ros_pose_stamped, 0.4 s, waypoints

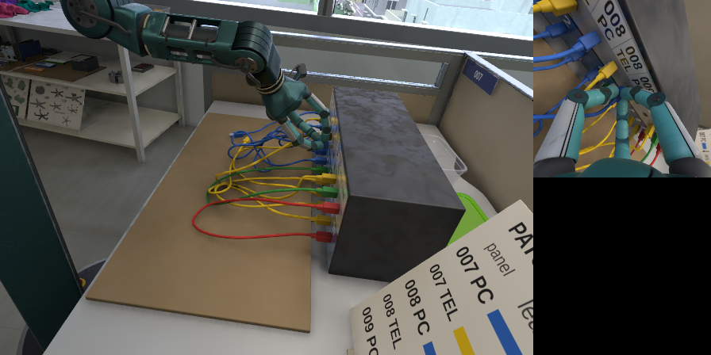R 434 -270 123, 54 -51 -67, -35 -86 37, 7, tips 0 -15 151, 5 3 151, -13 7 151. Base. Camera -40 -687 442, 52 64 -57, 81 -59 7
pose: {position: {x: 0.4335, y: -0.2701, z: 0.1228}, orientation: {x: 0.909, y: -0.105, z: 0.323, w: 0.242}}
gripper: {position: 0.0070}
thumb: {thumb_x: 0.0000, thumb_y: -0.0149, thumb_z: 0.1509}
index: {index_x: 0.0050, index_y: 0.0029, index_z: 0.1505}
middle: {middle_x: -0.0128, middle_y: 0.0074, middle_z: 0.1508}
base: {forward: 0.0000, left: 0.0000, turn_left: 0.000}

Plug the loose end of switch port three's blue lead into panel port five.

pose: {position: {x: 0.4368, y: -0.2742, z: 0.1218}, orientation: {x: 0.910, y: -0.106, z: 0.323, w: 0.239}}
gripper: {position: 0.0000}
thumb: {thumb_x: -0.0010, thumb_y: -0.0023, thumb_z: 0.1446}
index: {index_x: 0.0010, index_y: 0.0019, index_z: 0.1484}
middle: {middle_x: -0.0006, middle_y: -0.0077, middle_z: 0.1406}
base: {forward: -0.0004, left: 0.0000, turn_left: 0.000}
